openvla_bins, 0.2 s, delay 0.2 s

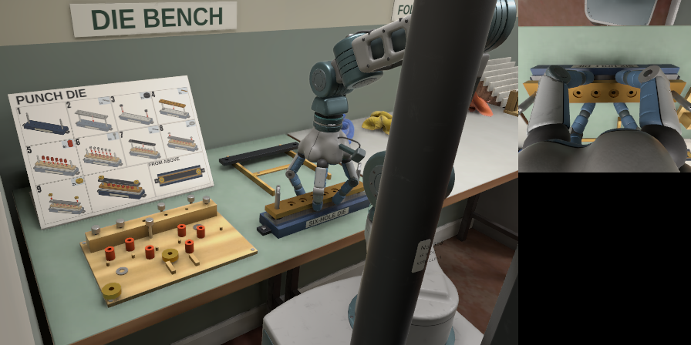R 134 50 958, -4 90 44, -98 -13 18, 57, tips 0 -38 156, 38 0 157, 0 38 157, -38 0 157. Base. Camera 514, 4 -89 -44

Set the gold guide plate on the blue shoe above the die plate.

128 128 128 128 128 128 249 128 108 125 156 128 116 128 153 125 97 128 116 128 128 128
